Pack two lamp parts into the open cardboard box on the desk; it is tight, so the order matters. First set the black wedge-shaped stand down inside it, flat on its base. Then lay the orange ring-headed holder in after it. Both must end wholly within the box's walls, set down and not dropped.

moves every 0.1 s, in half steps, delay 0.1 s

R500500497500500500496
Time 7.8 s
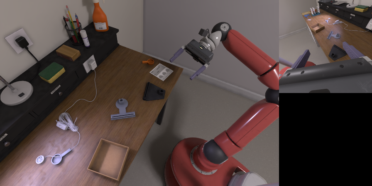C555 R547618367427542446437491577110e643624338

R498502499501502498500
R497504498500506497492
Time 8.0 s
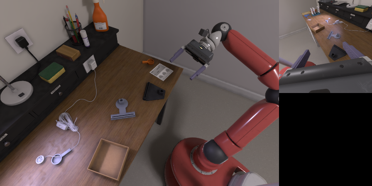C555 R547618367427542446437491577110e643624338

R494510498500512493500
R491518499501518488488
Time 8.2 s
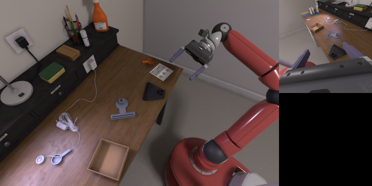C555 R546619367426543448440492579110e643623337

R488524496501526486500
R486528495500530483493
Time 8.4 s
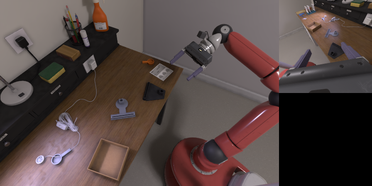C555 R545621367425547454445494584098e643622333

R485530497501532481500
R485532497501534481496
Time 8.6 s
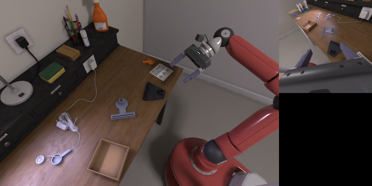C555 R544625367423552463455498589093e643620327

R487532498501534481500
R487532498501534481496
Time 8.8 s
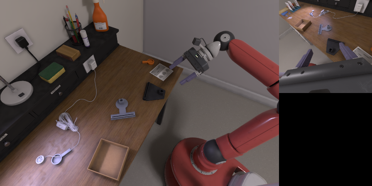C555 R542628367423557473467500594089e642617320

R487532498501534481500
R488532496501534481496e497496463
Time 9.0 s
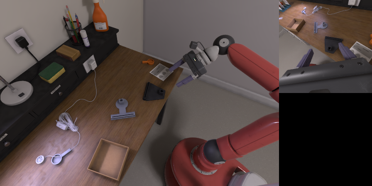C555 R541631367424563483479501598085e641616314

R490530497501534481500e505502479
R491530499501532481500e507502487
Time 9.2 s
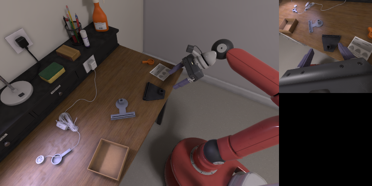C555 R539635366427568492491502600081e640615310

R490532497500532483500e501500488
R488532496500532483500e495498486
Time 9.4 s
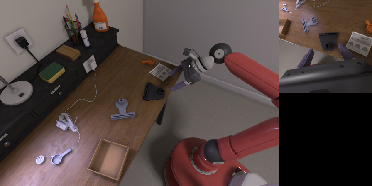C555 R538638366431573501503502600081e641615308

R488532496501526486500e491496486
R489530495501520488500e495496496
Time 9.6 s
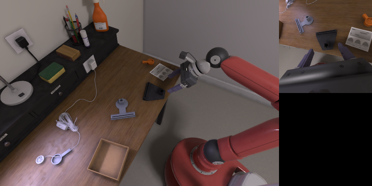C555 R537642365436577508515501599081e640615307

R491522496500512493500e504500508
R494516495e506502509
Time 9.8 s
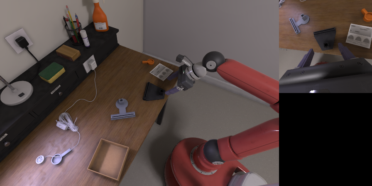C555 R536645365440579513521500598081e640615306

R497510498500502500500e504502505
hold
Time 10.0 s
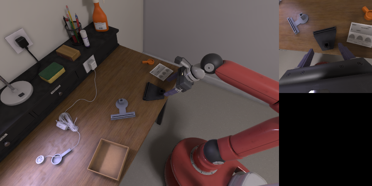C555 R535646365441579513522500598081e640615307

R500500500
hold
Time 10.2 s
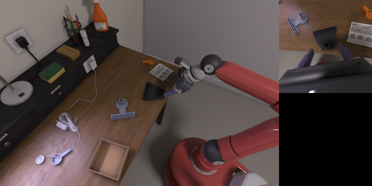C555 R535647365440579514522500597081e640615307

hold
R500500500500500500473
R497506500
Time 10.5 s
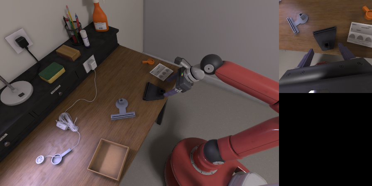C555 R535646365440579514522500598080e640615307

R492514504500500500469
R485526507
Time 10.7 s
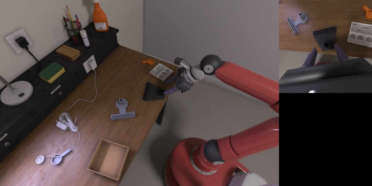C555 R535647365441579514522500597051e640615308

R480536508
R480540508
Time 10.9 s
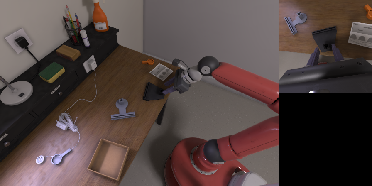C555 R533651365441579514522500597042e639615308

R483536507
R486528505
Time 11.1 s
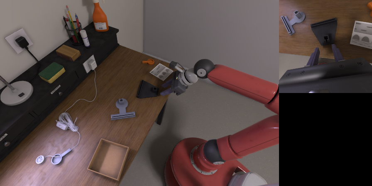C555 R531655366441579513522500598042e638614309

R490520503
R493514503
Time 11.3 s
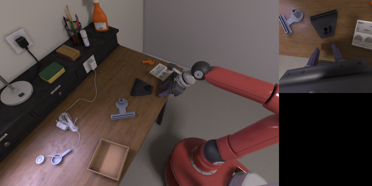C555 R529658367441579514522500598042e636613310

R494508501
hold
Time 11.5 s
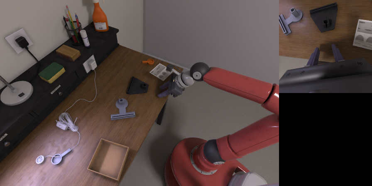C555 R529659367441579514522500598042e636613310

hold
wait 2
R494496505
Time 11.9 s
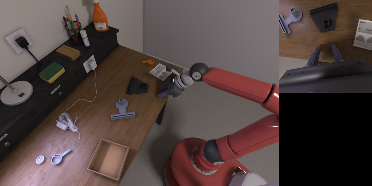C555 R528659367441579514522500598042e636613310

R485494514
R471490523500500503500
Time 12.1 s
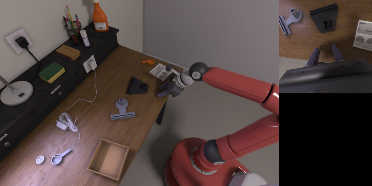C555 R528659367440579514522500598042e635613310

R458488531
R446488530500500503500
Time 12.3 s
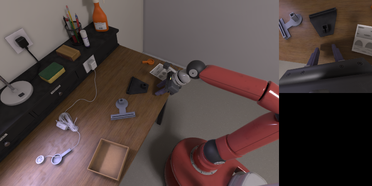C555 R524658370440578514522500598042e632612312

R441494527
R446500520
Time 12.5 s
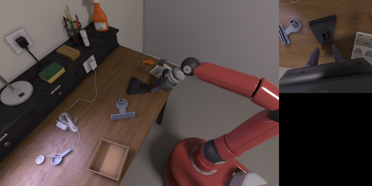C555 R518657373439578514522500598042e626610314

R452506515
R464508509e455492497
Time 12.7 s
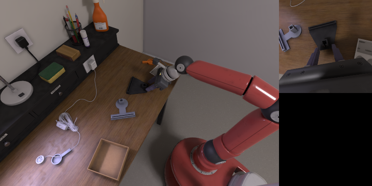C555 R512657375439578513522500598042e619608315

R475508507e466494495
R486508505e480498498
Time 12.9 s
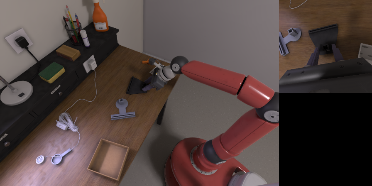C555 R508658376439578514522500598042e614607315

R492504501e488498499
R497502500
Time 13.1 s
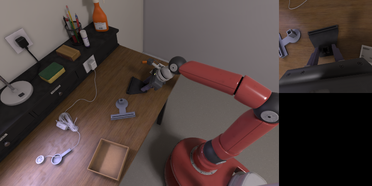C555 R507659376439578514522500598042e611607314

hold
hold
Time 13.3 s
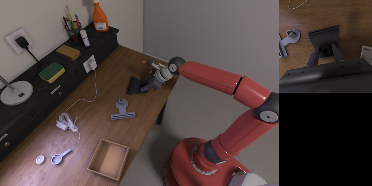C555 R507659377439578514522500598042e610607314

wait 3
R503496500
hold
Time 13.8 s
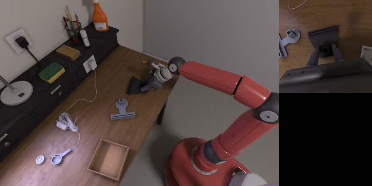C555 R507659376439578514522500598042e610607314

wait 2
R503500500500500500492
hold
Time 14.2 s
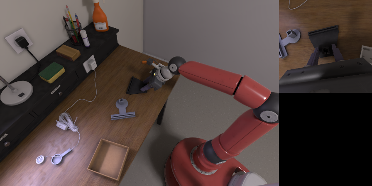C555 R507659376439578514522500598042e611607314

hold
R502498501500500500492
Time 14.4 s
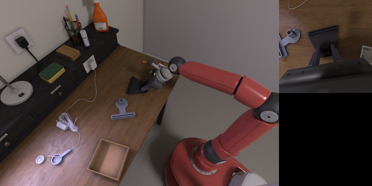C555 R507659376439578514522500598034e611607314

hold
R501498498499498502492
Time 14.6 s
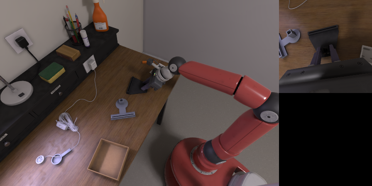C555 R507659377439578514522500597026e611607314

hold
R503498500502500501492
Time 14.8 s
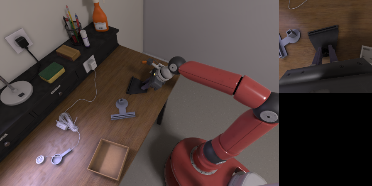C555 R507659376439578513522500598021e611607314

hold
hold
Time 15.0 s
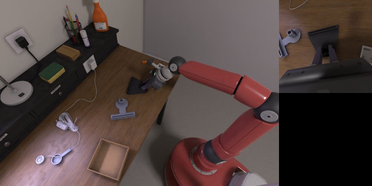C555 R507659376439578513522500598021e611607314

R500496500
R501488498
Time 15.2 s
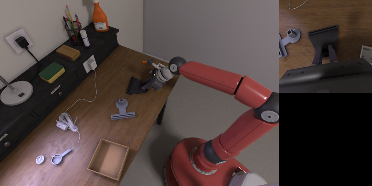C555 R507659376439578514522500598020e611607314

R497476493500498500500
R496460485500494500500
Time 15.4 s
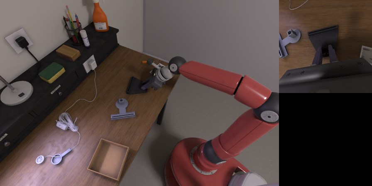C555 R507658376439578514522500598020e611607314

R488448472500486500500
R482442457499480502500
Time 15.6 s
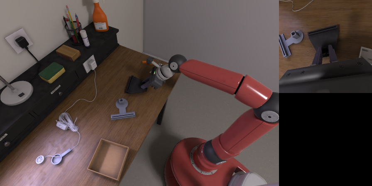C555 R506655375439578513520500598020e611607315

R475450445499472502500
R471462437500468500500e484498501
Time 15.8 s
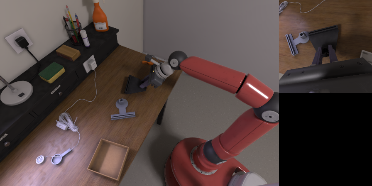C555 R505650372438578510515500599020e611607315

R469472433500464500500e478498499
R469480431500462500500e477498498
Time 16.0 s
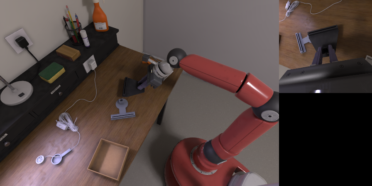C555 R501644364437578501501500600020e610607315

R472484430499462502500e474498498
R473484431499462502500
